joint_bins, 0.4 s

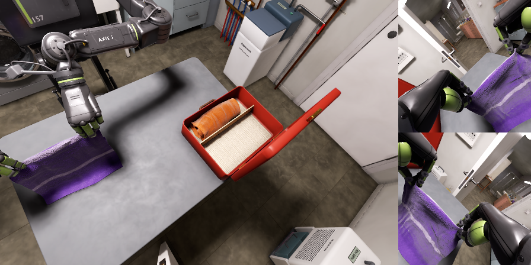R joints 66 70 -56 114 64 -60 31, 520 -288 190, 19 6 -98, 95 24 20, 0, tips 19 35 124, 27 49 125, 7 46 124, -10 43 56, -22 42 51. L joints 86 6 -81 95 40 -84 72, 523 -106 190, 19 -5 -98, -95 24 -20, 0, tips 17 -37 124, 27 -48 125, 4 -47 124, -10 -43 56, -22 -42 51. Torso joints 429. Base. Camera 864 -81 737, -26 39 -88, 62 77 16

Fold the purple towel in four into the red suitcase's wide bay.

156 94 132 139 111 92 159 0 128 128 128 128 128 128 128 128 128 128 128 128 128 128 128 142 169 145 164 139 123 118 0 128 128 128 128 128 128 128 128 128 128 128 128 128 128 128 128 128 128 128
